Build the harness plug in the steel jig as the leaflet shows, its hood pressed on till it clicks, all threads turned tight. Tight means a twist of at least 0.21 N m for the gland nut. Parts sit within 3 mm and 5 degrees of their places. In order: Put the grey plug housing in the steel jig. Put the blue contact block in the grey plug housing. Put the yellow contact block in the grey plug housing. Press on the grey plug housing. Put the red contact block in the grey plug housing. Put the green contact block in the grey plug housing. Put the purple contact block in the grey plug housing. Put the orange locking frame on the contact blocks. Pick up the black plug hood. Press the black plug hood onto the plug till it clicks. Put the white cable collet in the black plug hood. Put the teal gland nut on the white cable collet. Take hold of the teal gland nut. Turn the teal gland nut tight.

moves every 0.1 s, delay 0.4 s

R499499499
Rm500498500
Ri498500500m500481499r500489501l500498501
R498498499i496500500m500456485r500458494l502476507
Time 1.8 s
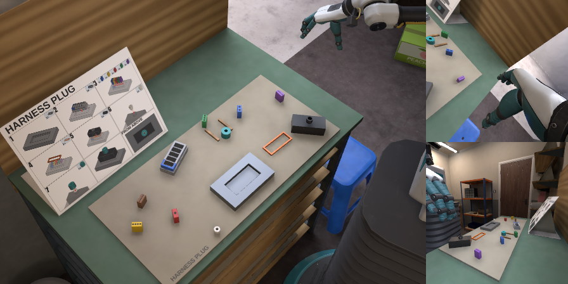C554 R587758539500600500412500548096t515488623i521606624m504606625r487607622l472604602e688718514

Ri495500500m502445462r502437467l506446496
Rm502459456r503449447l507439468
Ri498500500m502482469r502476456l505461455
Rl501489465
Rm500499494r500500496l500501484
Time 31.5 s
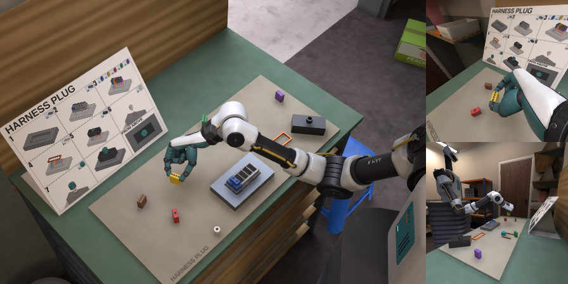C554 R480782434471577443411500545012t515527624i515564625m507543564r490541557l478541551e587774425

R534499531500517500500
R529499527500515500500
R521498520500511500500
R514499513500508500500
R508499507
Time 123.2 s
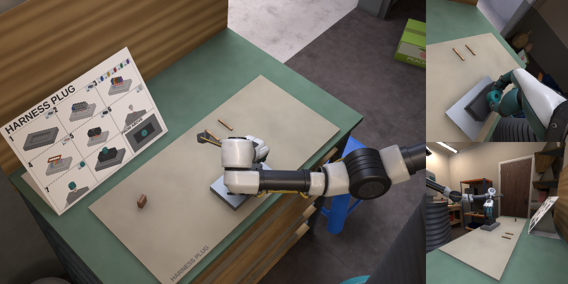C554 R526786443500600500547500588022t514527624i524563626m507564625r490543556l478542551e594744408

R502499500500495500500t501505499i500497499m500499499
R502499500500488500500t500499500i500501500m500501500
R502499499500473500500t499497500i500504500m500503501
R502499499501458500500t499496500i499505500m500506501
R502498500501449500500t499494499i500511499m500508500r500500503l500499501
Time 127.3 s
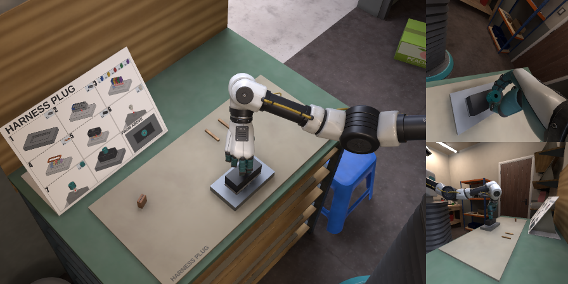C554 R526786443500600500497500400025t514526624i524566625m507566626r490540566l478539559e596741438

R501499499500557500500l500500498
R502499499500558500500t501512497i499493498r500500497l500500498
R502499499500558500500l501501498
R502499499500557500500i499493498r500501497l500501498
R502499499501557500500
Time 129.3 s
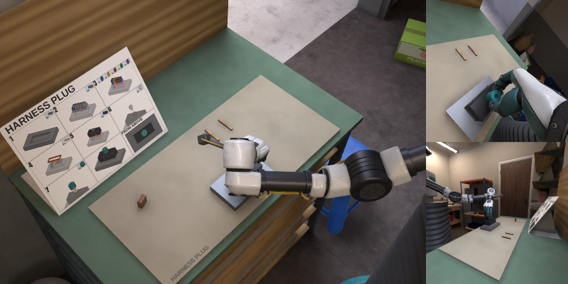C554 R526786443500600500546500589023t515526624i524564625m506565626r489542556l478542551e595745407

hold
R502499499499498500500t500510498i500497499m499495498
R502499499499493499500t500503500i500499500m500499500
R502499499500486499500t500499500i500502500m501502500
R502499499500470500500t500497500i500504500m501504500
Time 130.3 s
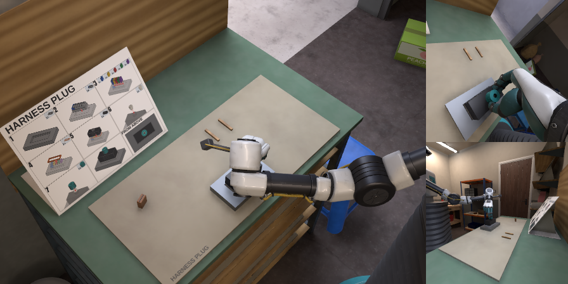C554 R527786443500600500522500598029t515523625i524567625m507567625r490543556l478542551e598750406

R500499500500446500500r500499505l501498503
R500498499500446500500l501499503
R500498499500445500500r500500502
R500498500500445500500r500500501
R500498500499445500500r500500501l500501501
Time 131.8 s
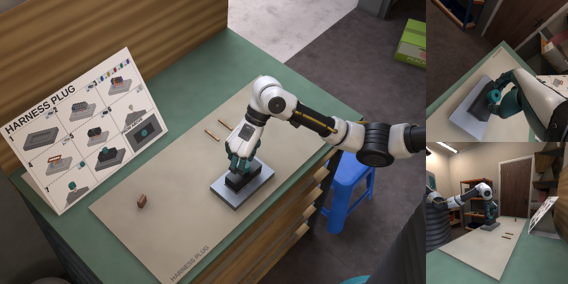C554 R526786443499600500440500420037t515521625i524573625m506573625r490540566l479539559e610759440

R501498500501479500500
R501497499501485500500
hold
R502498499
R502498500500500500500
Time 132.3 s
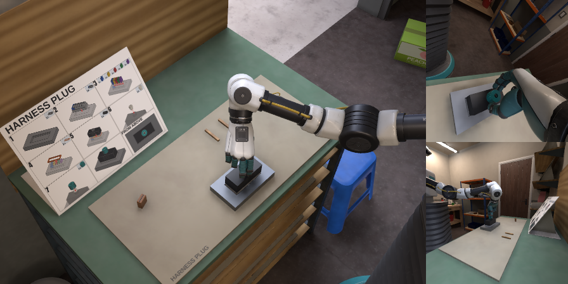C554 R526786443500600500504500400037t515521625i524573625m506573625r490540566l479539559e595740438

hold
hold
R502498498
hold
hold
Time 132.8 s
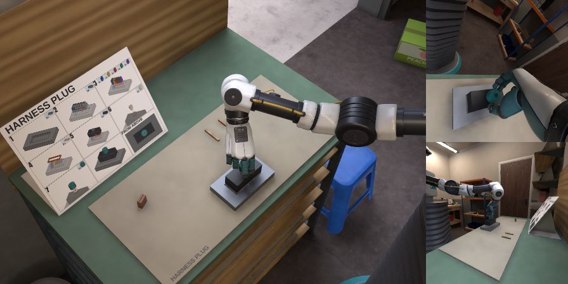C554 R525786443500600500514500401037t515521625i524573625m506573625r490540566l479539559e591731436

R502498498500502501500t500506500i500495500m500495500
R502498498500504501500
R503499499500505500500t500506500i500495500m500495500
R502498499500505500500t500505500i500495500m500495500
R502498498500505500500t500500499i500495500m500495500
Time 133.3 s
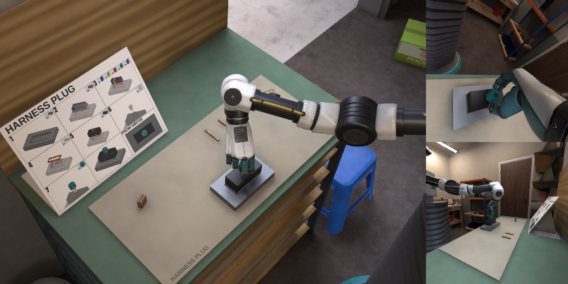C554 R525786443500600500513500401037t515521625i524572625m506573625r490540566l479539559e590731436

R502498498500507500500i500499500m500497500
R502498499500515500500t501507499i499498499m500498499r500500499
R502498499500525500500t502514497i499496498m500497498r500500497l500500498
R503498499499535500500t502517496i499494498m500495497l501500497
R502498499499541501500m500494497r500500497
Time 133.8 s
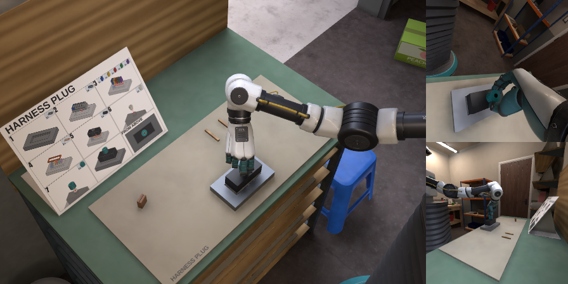C554 R526786443500600500505500400025t514525625i524566626m506565626r490540566l479539559e593737437

R501498500500547501500i499493498m500493497r500500497l501501498
R501498500500553500500t503513497l501500498
R502498499500556500500t503512498r500500497l500500498
R502498499500557500500t504513497l500500498
R502498499500558500500r500501497l500500498
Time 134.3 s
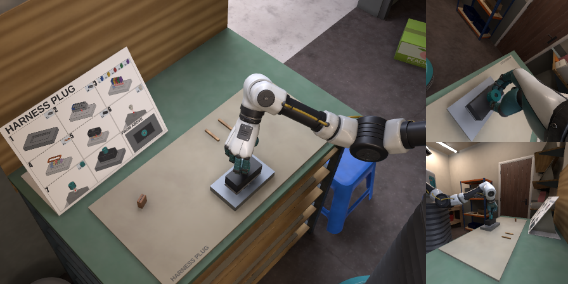C554 R526786443499600500454499411023t514528624i524566625m506566625r490540563l479539556e605753440

R502499498500557500500r500501497l500501498
R501499498501558500500l500501498
R501499498501558499500
R501499498501558499500r500501499l500501499
R501499498501557499500
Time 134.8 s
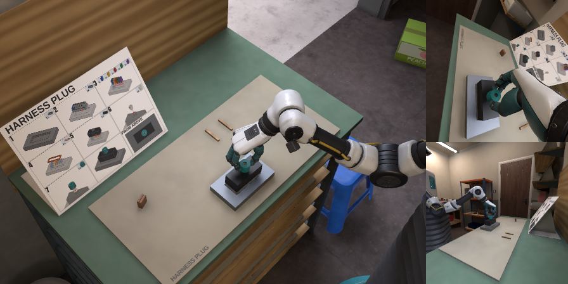C554 R526786443499600499401499487023t514528624i524566625m507566625r490540559l479540553e619769430

R502499498502557499500
R502498499501558499500r499501499
R502498499501557499500
R502499499501557499500
R501499498500555499500
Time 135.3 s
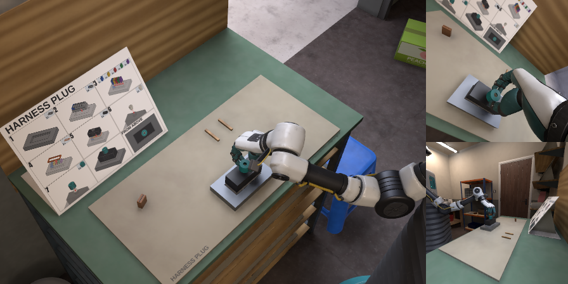C554 R526786443499600499435500576023t515528624i524566625m507566625r490542557l478542551e616769409

R501499498500549500500
R501498499500536500500
R502498499500519500500
hold
hold
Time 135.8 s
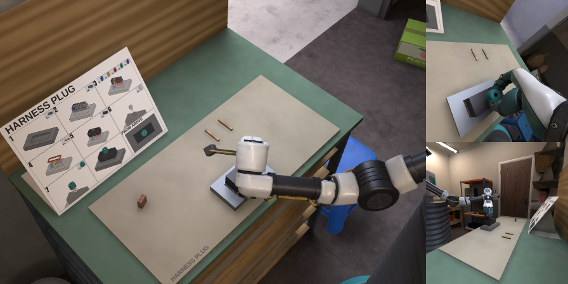C554 R526786442501600500524500597023t516528624i524566625m507565625r489542556l478542551e600753405

Rt501514496m499495498r500501500
Rt501510497i499494499m500496499
R502499500500494500500t500504500i500498500m500499500r500500499
R502499500500486500500t500499500i500501500m501501500r500499500
R502499500500471500500t500497500i500503500m500503500
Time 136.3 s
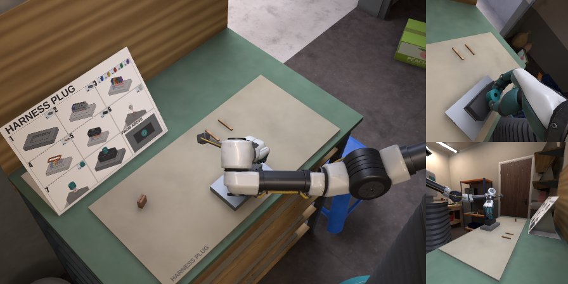C554 R527786442501600500547500588023t516528624i524566625m507565625r489542556l478542551e594744407

R501499500500457500500t500496500i500506500m500506500
R501498500501448501500t500494499i500506500m500506500r500499504l501498502
R501498499501446501500t499496500i499503500m500505500l501497503
R500498499501446500500r500499507l500498505
R500498499500446500500
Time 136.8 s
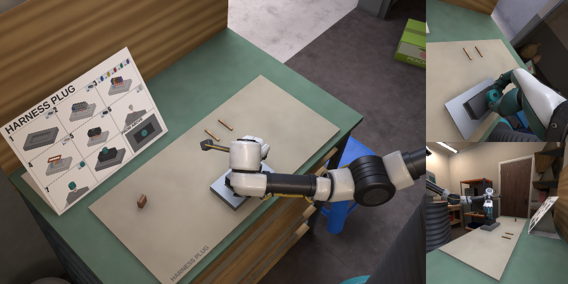C554 R527786443501600500522500598028t516525625i524568625m507567625r490542556l478542551e598750406

R500498499500445500500t500501500r500500504l501500503
R500499499500445500500r500500502l501500502
R500498499500445500500r500500502
R500498500500445501500l500500502
R501498500499445500500
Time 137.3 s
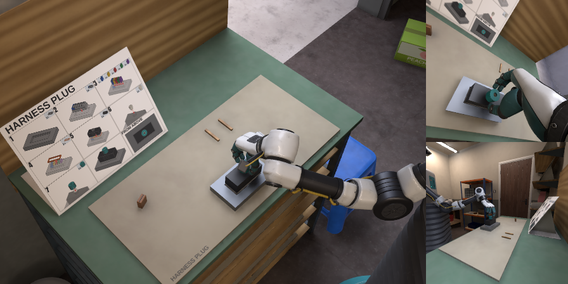C554 R527786443500600500436500577038t515520625i524572625m507573625r490540563l478539556e613767406

R501498500499445500500
R500498499499446500500
R500498498499445500500
R501498498499445500500
R501497498499445500500
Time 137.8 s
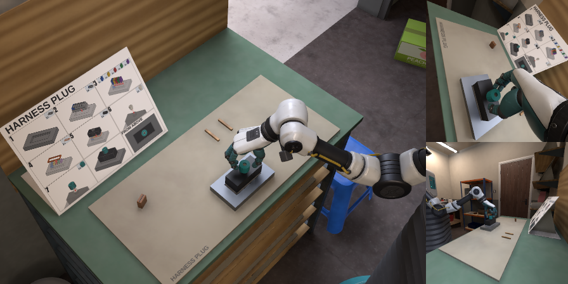C554 R526786443500600501400500493037t515521624i523572625m507573625r490540566l479539559e619771423

R501497498499447499500
R501497498499451499500
R502497498499458499500
R502498499500468500500
R501498499501474500500
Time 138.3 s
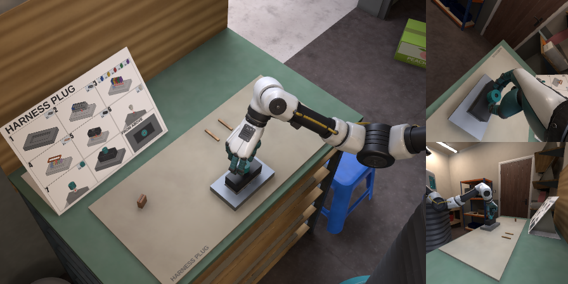C554 R526786443499600501447500415037t515521624i523572625m507573625r490540566l479539559e611760439

R501498499501478500500
R501497499501486500500
hold
hold
hold
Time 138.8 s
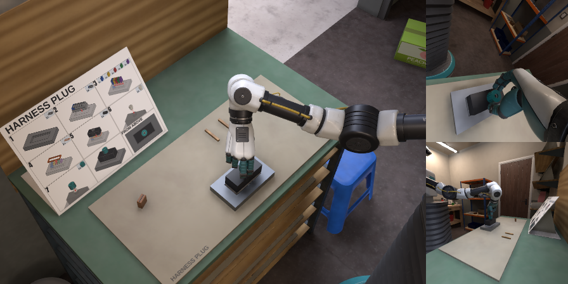C554 R526786443500600500505500400037t515521624i523572625m507573625r490540566l479539559e595740438

R502498499500502500500t500505500i500495500m500496500
R502497499500504500500
R501497499500505500500t500505500i500495500m500496500
R502498499500505500500t500505500i500495500m500496500
R502498499500505500500i500495500m500496500
R502498499500507500500t500499500i500499500m500496501
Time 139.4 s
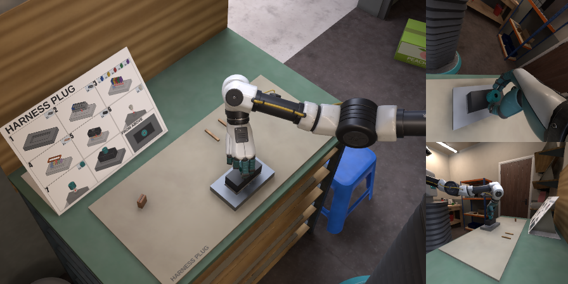C554 R526786443500600500513500401035t515522624i523571625m507572625r490540566l479539559e591733436

R502498499500515500500t500504499i500498499m500499500
R502499499500525501500t501510498i499495499m500498499r500500499l500500499
R503499499499536501500t502515496i499493498m499496497r500500497l501500497
R502498499499543501500t503514496i499493498m499494497
R501498499499549500500t503514497i499492498m500493498r500500497l501501497
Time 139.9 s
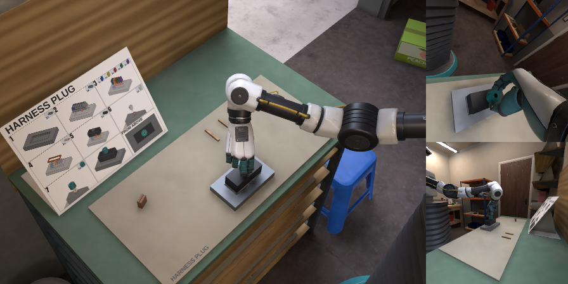C554 R526786443500600500504500400026t515526625i524566626m507567626r490540566l479539559e594738437

R501498499500554500500t503513497m500493498r500500497l501501497
R501498499500557500500
R502499499500557500500i498491498r500500497l500500498
R501499499500557500500
R501499499501557500500r500501497l500500498
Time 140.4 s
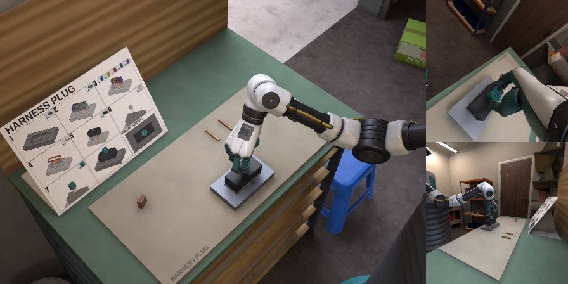C554 R526786443499600500445500416022t514529624i524566626m506567625r490540563l479539556e609758440

R501499499501558500500
R502499498501558500500
R502499498501557499500r500501498l500501499
R502499499501557499500
R501499499501557499500
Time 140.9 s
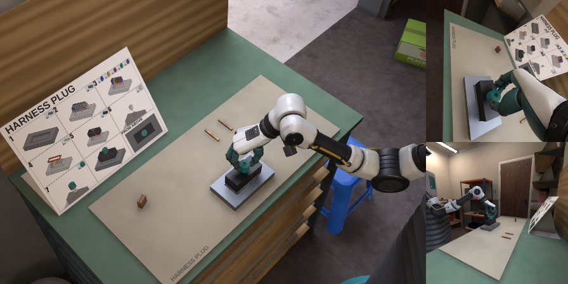C554 R526786443499600500400499499022t515529624i524566626m506566625r490540559l479540553e619771425

R502499499501557499500r499501499l500501500
R502499499501558499500
R502499499500558500500
R502499499500554500500
R501499499500548500500
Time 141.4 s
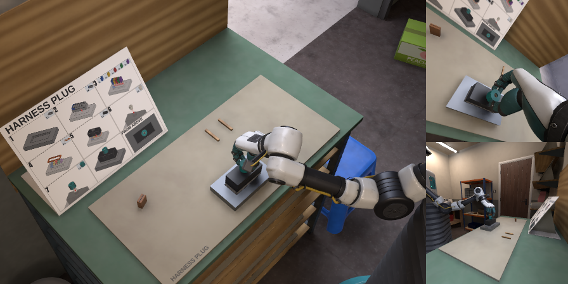C554 R526786443499600500436500577022t515529624i524566626m506566625r490542556l478541551e613767406

R502499499500534500500
R502499499499517500500
R502499499499505500500
hold
hold
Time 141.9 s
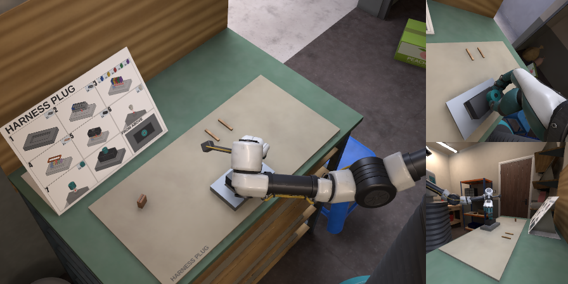C554 R526786443500600500533500594022t516528625i524565626m506565625r489542556l478542551e597749406

R502499499500494500500t501512497i499493498m500496499
R502499500500486500500t500505499i500497499m500498499
R502500500500470500500t500499500i500501500m500501500
R502500500500456500500t499497500i500503500m500503500
R502499500501448500500t499496500i500505500m500505500
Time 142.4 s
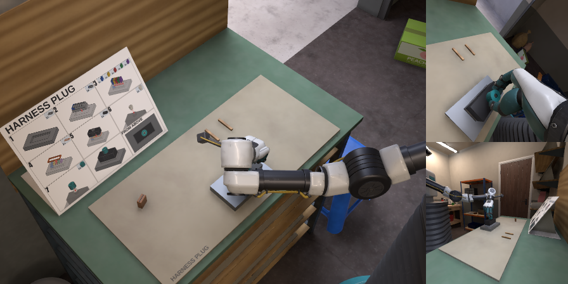C554 R526786443500600500548500588022t515528625i524565626m506565625r489542556l478542551e594743408

R501498500501445500500t499494499i499508499m500506500r500500503l500499501
R500498499500444501500t499496499i500506499m500505500r500499504l501498505
R500499499500445501500t500498500i500503500r500498507l500499504
R500498499500445501500l500499503
R500498500501445501500i500499500r500501503l500500502
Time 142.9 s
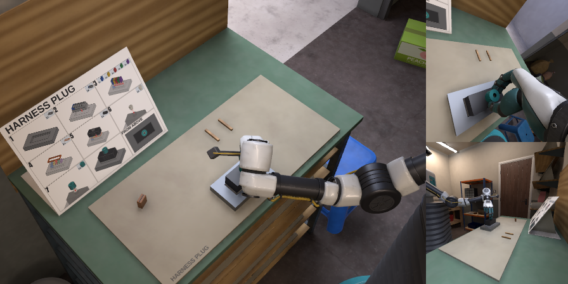C554 R527786443501600500497500600029t516524625i524568626m506568625r489542556l478542551e604758405

R500498500500445501500r500500502
R500498500500445500500r500500502l501500502
R500497499499445500500r500499503
R500497499499445500500r500500502l501500502
R500497499499445501500r500500501
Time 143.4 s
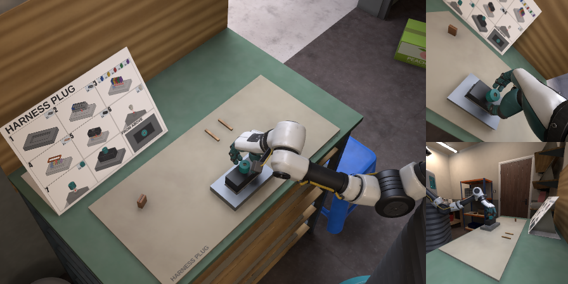C554 R526786443500600501417500556038t515520625i524573625m506573625r490541563l478540556e617770411

R500497499499445501500
R501497498499446500500l500499501
R501497498499446500500
R501497497499449500500
R501497498499452500500
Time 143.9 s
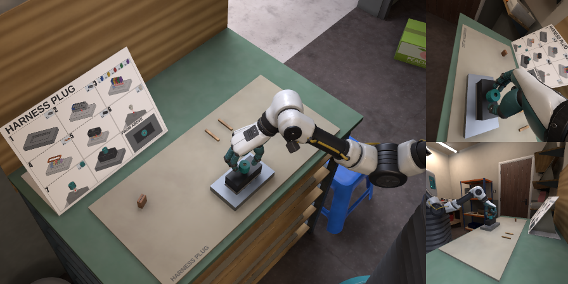C554 R526786443500600501406500465037t515520625i524573625m506573625r490541566l479540559e618768432

R501497497499458499500
R501497498500468499500
R501498499501475500500
R501498500501479501500
R501498500501485500500
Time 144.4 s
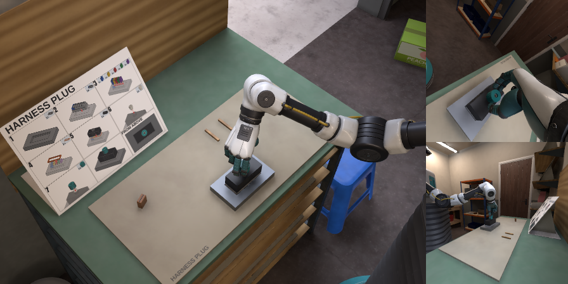C554 R526786443499600500469499405037t515520625i524573625m506573625r490541566l478539560e603751440

hold
R502498498500498500500
hold
hold
R502498499501502500500t500506499i500496500m500496500
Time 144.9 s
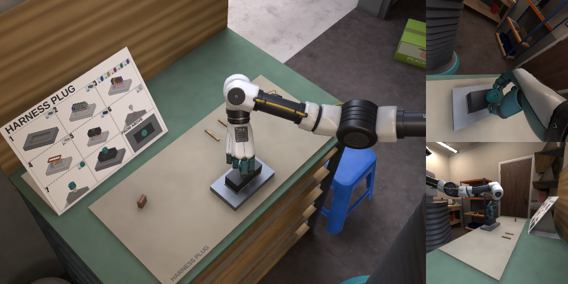C554 R526786443500600500512500401037t515520625i524573625m506573625r490541566l478539560e591732437

R502498499501504500500
R502498499501505500500t500505500i500496500m500496500
R502498498500506500500t500503500i500496500m500495500
R502498498500506500500t500503500i500496500
R502498499500507500500t500504500i500496500m500496500
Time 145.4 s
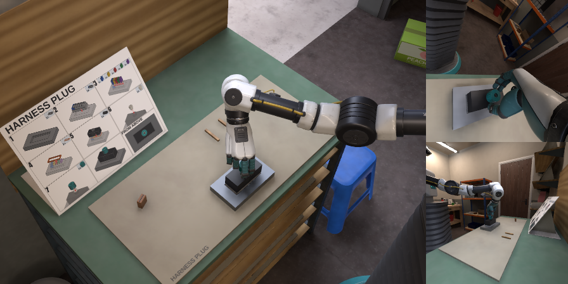C554 R526786443500600500514500401037t515521625i524573625m506573625r490541566l478539560e591732436

R501498499500515500500t500501500i499500500m500499500
R502498499500525500500t501506499i499498500m500497499r500500499l501501499
R502498499499535501500t502511497i499496499m500495498r500500497l501500497
R502498499499541501500t502513496i499494498m500494497
R502498500499547501500t502514497i499492498m500492498r500500497l501500497
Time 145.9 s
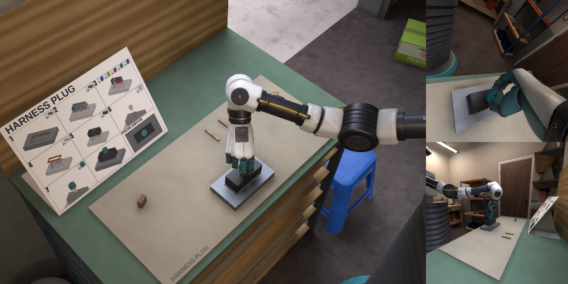C554 R526786443500600500503500400025t515527624i524566625m506566625r490541566l478539560e594738437

R502498500500552500500t502513497r500500497l501501497
R502498499500556500500m500493498
R501499499500558500500m500492497r500500497l500500498
R501499499500557500500l500500498
R502499499501557499500r500501497l500500498
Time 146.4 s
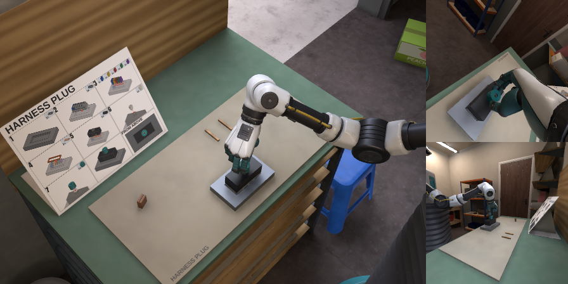C554 R526786443500600500446500416023t515528624i524567625m506566625r490540563l479539557e609757440

R502499498501557499500
R501499498501558499500
R501499498501550500500r500501498l500501499
R501499498502535500500
R501498499501524500500
